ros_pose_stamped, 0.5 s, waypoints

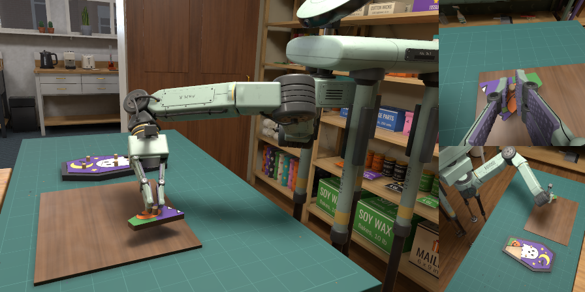R 691 333 84, -9 76 -64, 99 12 0, 11. Base. Camera 710 969 393, -22 -93 -29, -98 22 5
pose: {position: {x: 0.6913, y: 0.3333, z: 0.0840}, orientation: {x: -0.601, y: -0.677, z: -0.282, w: 0.318}}
gripper: {position: 0.0106}
base: {forward: 0.0000, left: 0.0000, turn_left: 0.000}

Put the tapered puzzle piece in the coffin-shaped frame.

pose: {position: {x: 0.6933, y: 0.2843, z: 0.0980}, orientation: {x: -0.710, y: -0.561, z: -0.334, w: 0.263}}
gripper: {position: 0.0000}
